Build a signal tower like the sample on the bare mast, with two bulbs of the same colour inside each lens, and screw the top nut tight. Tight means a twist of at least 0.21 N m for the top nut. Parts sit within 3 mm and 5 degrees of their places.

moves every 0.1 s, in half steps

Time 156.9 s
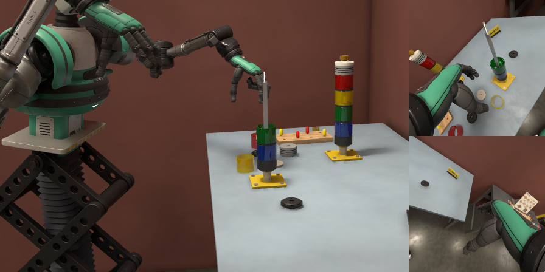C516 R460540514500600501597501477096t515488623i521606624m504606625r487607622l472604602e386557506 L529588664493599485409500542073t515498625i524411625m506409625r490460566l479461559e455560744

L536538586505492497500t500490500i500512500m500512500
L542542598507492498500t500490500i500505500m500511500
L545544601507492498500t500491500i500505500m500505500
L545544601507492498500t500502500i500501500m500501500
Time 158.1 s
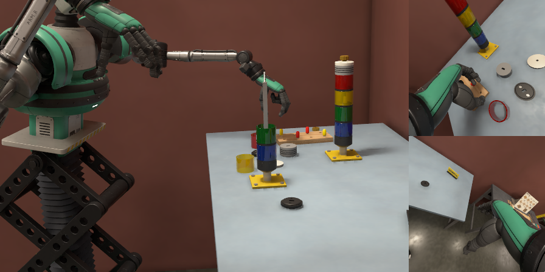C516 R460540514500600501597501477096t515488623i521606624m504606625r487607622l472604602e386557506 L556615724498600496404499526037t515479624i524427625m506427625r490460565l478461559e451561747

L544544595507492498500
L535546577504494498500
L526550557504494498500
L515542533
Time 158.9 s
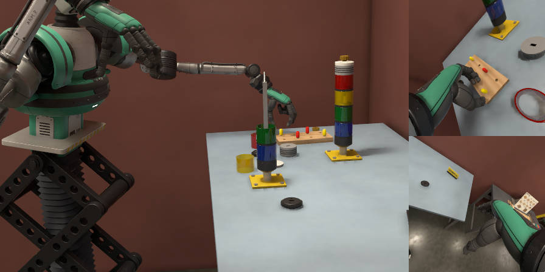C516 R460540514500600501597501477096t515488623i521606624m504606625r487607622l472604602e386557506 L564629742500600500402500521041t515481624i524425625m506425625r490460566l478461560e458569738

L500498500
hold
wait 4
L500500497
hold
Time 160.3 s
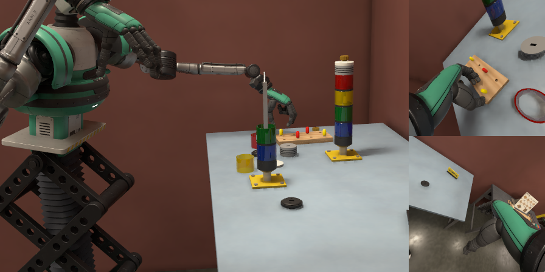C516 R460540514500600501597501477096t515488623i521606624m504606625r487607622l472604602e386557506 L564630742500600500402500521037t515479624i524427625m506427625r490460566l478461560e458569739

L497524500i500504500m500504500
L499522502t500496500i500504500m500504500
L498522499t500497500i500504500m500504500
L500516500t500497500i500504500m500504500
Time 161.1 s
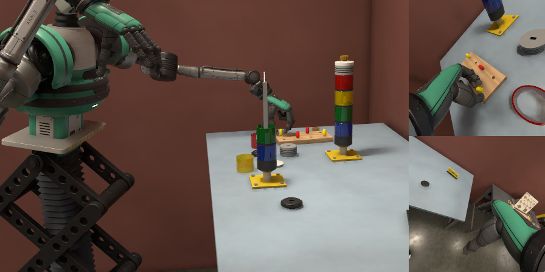C516 R460540514500600501597501477096t515488623i521606624m504606625r487607622l472604602e386557506 L564635742500600500402500521019t515471624i524436625m506437625r490460566l478461560e459570737

Lt500496500i500504500m500504500
Lt500496500i500504500m500504500
Lt500496500i500504500m500504500
Lt500496500i500504500m500504500
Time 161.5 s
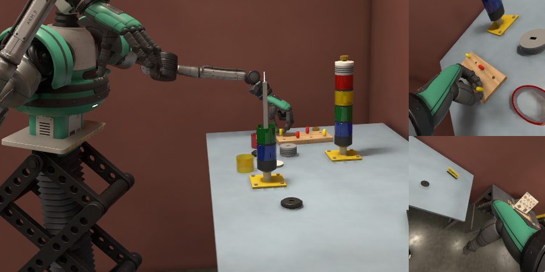C516 R460540514500600501597501477096t515488623i521606624m504606625r487607622l472604602e386557506 L564635742500600500402500521009t515466624i524441625m506441625r490460566l478461560e459570737

Lt500496500i500505500m500505500
Lt500498500i500505500m500505500
Lt500499500i500502500m500501500
L500494500t500494498i499501499m500501499r500500499l501500499
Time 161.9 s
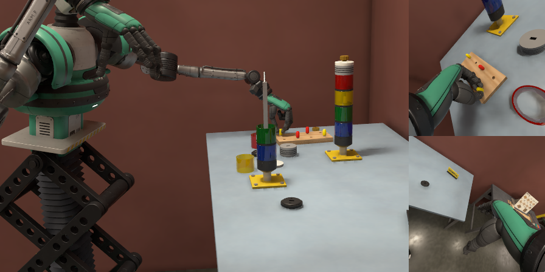C516 R460540514500600501597501477096t515488623i521606624m504606625r487607622l472604602e386557506 L564635742500600500402500521007t515466625i524444626m506444626r490460566l478461560e459570737

L500484500t501489497i499502499m500503498r500500497l501500497
L499456494
L500420484i499505499m499505498r500500497
L498400465i499505498r500500497l501500497
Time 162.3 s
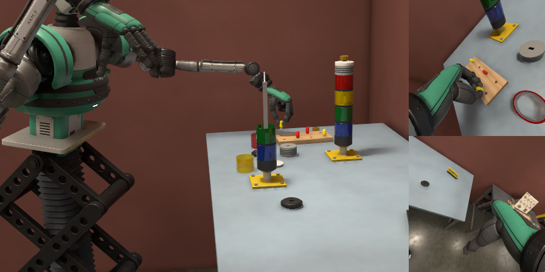C516 R461540514500600501597501477096t515488623i521606624m504606625r487607622l472604602e386557506 L564624740500600500402500521005t516463624i524443626m506443625r490460563l479461557e457567740

L495402442
L494410425t500492497r500500497
L493414420r500500497l500500498
L494414418
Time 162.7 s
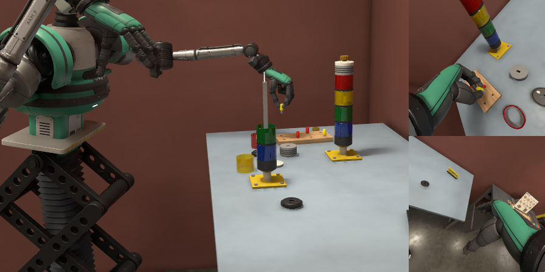C516 R460540514500600501597501477096t515488623i521606624m504606625r487607622l472604602e386557506 L562605725500600500402500521004t515464624i524444625m506444625r490460560l479461554e455561744

L494414418
L494414418r500499498l500499498
L493416420
L493414420
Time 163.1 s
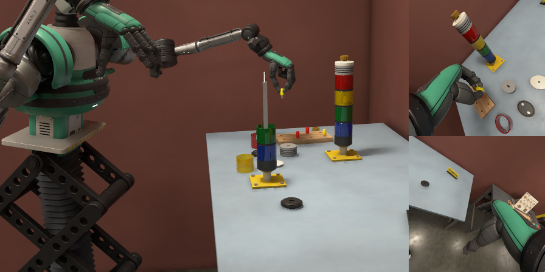C516 R460540514500600501597501477096t515488623i521606624m504606625r487607622l472604602e386557506 L561588709500600500402500521004t515464624i524444625m506444625r490460557l479460552e459559742

L494414418r499499499l500499499
L494414418e540486470
L494416418
L493416420r500498499l500499500
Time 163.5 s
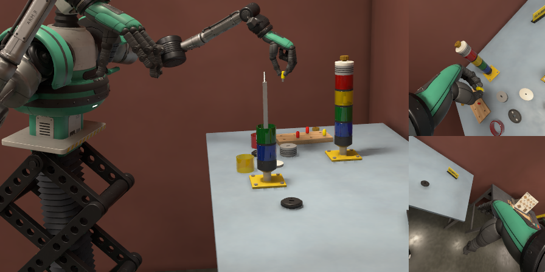C516 R460540514500600501597501477096t515488623i521606624m504606625r487607622l472604602e386557506 L559571692500600500402500521004t515464624i524444625m506444625r490459557l478459551e466557736

L493416420
L494416418
L495416417
L494424413
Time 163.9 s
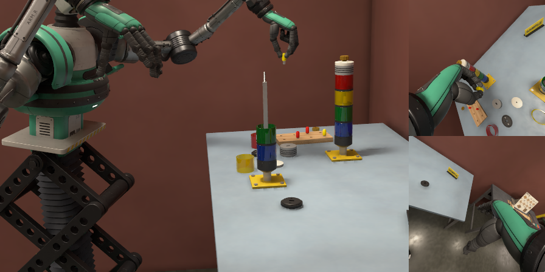C516 R460540514500600501597501477096t515488623i521606624m504606625r487607622l472604602e386557506 L558554675500600500402500521004t515464624i524444625m506444625r490457556l478458551e476552725

L493434404
L491448397
L490464389e533470431
L489480386
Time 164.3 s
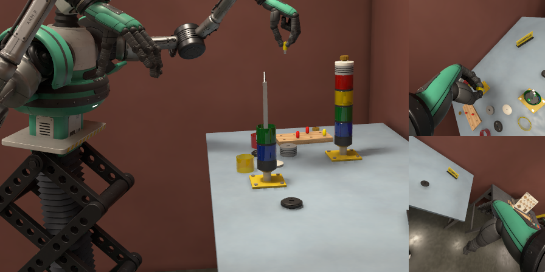C516 R460540514500600501597501477096t515488623i521606624m504606625r487607622l472604602e386557506 L556544654500600500402500521004t515464624i524444625m506444625r490457556l478458551e484546711

L491490384
L491498384
L491500384
L489500383
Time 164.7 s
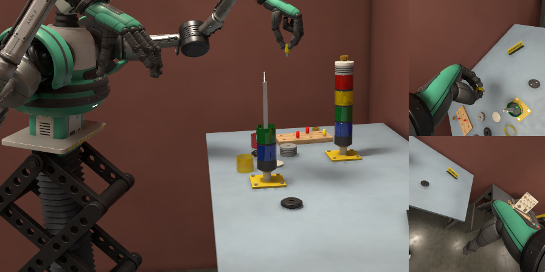C516 R460540514500600501597501477096t515488623i521606624m504606625r487607622l472604602e386557506 L554544630500600501402500521004t515464624i524444625m506444625r490457556l478458551e488543695

L489500383
L490500382
L490500382
L489508386e488474413
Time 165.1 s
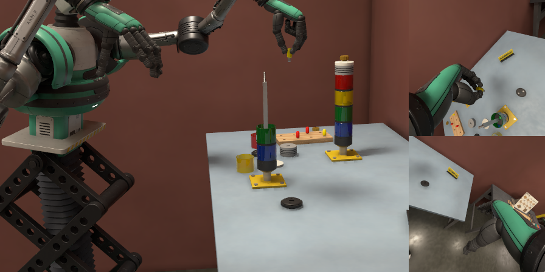C516 R460540514500600501597501477096t515488623i521606624m504606625r487607622l472604602e386557506 L552544606499600501402499521004t515464624i524444625m506444625r490457556l478458551e488538676

L492526393
L494554415
L496586448
L499608479
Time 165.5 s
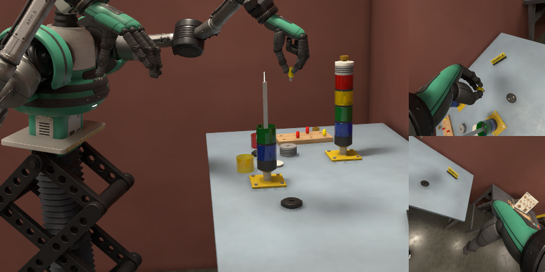C516 R460540514500600501597501477096t515488623i521606624m504606625r487607622l472604602e386557506 L551557591500600501402500521004t515464624i524444625m506444625r490457556l478458551e486539664

L501618496
L500618500
L499618502e500560523
L498616499e496554520
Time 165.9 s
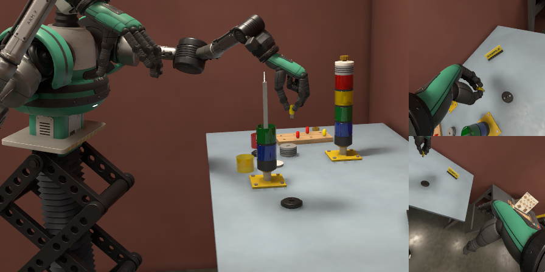C516 R460540514500600501597501477096t515488623i521606624m504606625r487607622l472604602e386557506 L551581591500600501402500521004t515464624i524444625m506444625r490457556l478458551e486553668

L500616500e493554515
L498616499e490554510
L500616500e487550507
L499616502e483548502
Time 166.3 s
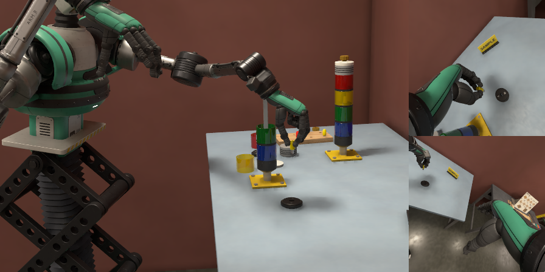C516 R460540514500600501597501477096t515488623i521606624m504606625r487607622l472604602e386557506 L551605591500600501402500521004t515464624i524444625m506444625r490457556l478458551e484564670

L499616502e481546498
L498608499e482540493
L500594500e485532490
L500564500
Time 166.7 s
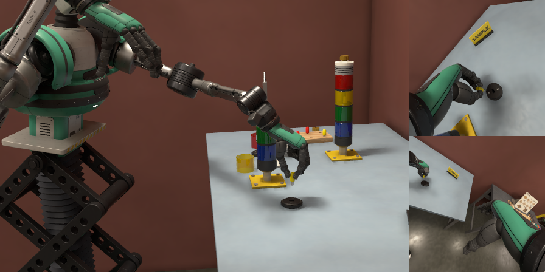C516 R460540514500600501597501477096t515488623i521606624m504606625r487607622l472604602e386557506 L551625591500600501402500521004t515464624i524444625m506444625r490457556l478458551e481572668

L500530503
hold
hold
hold
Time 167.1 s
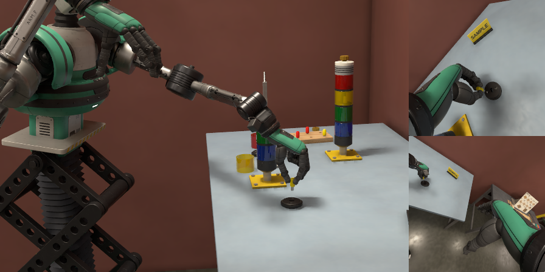C516 R460540514500600501597501477096t515488623i521606624m504606625r487607622l472604602e386557506 L551627591500600500402500521004t515464624i524444625m506444625r490457556l478458551e480573668

L500510500
L500518500
L498516499t500493498i499505498m500505497
hold
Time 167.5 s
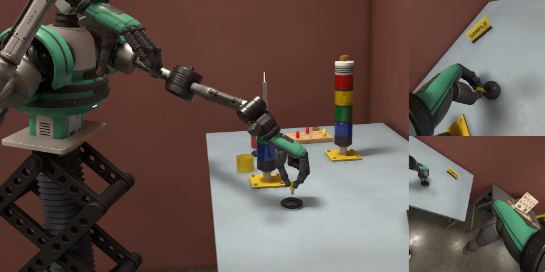C516 R460540514500600501597501477096t515488623i521606624m504606625r487607622l472604602e386557506 L551630591500600500402500521004t515464624i524444625m506444625r490457556l478458551e480574667

hold
hold
hold
L497502500500500497500
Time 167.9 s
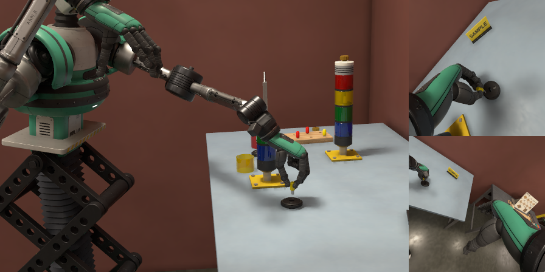C516 R460540514500600501597501477096t515488623i521606624m504606625r487607622l472604602e386557506 L551630591500600500402500521004t515464624i524445625m506445625r490457556l478458551e480574667

L494506498499500494500
L494508498
L495506496500500497500
L498504499500500497500
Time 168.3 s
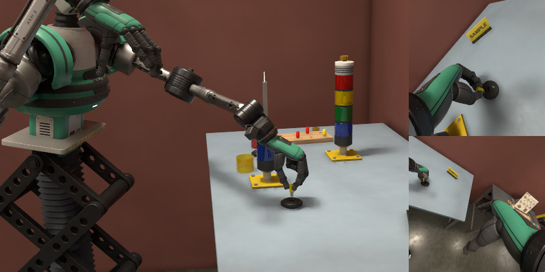C516 R460540514500600501597501477096t515488623i521606624m504606625r487607622l472604602e386557506 L550632590503600500402503521004t515464624i524445625m506445625r490457556l478458551e479575668

L500504500
L500504503
L500504503
L502504501
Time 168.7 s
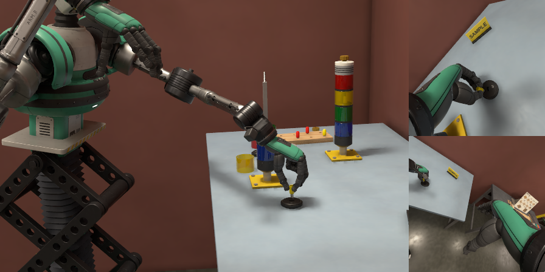C516 R460540514500600501597501477096t515488623i521606624m504606625r487607622l472604602e386557506 L550632590504600500402504521004t515464624i524445625m506445625r490457556l478458551e479576668

L502504501
L500504500
L500504500
hold
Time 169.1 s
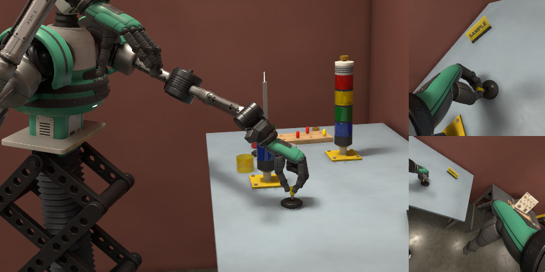C516 R460540514500600501597501477096t515488623i521606624m504606625r487607622l472604602e386557506 L551633590504600500402504521004t515464624i524445625m506445625r490457556l478458551e479576668

hold
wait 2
Lt500491498m500504499
hold
hold
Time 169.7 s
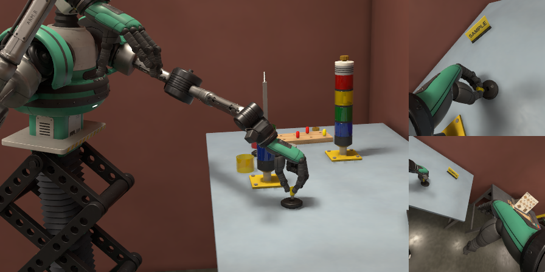C516 R460540514500600501597501477096t515488623i521606624m504606625r487607622l472604602e386557506 L551633590504600500402504521004t515464625i524445625m506444625r490457556l478458551e479576668

hold
L499504502
L499508502
L500508500
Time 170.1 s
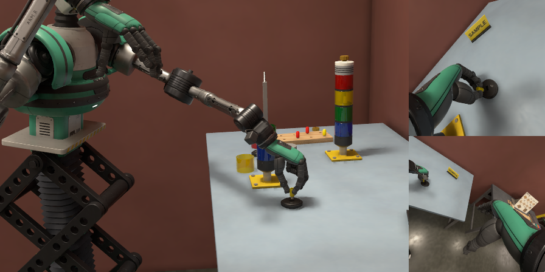C516 R460540514500600501597501477096t515488623i521606624m504606625r487607622l472604602e386557506 L551635591504600500402504521004t515464625i524445625m506444625r490457556l478458551e478576668

L500506500
L500504500
hold
hold
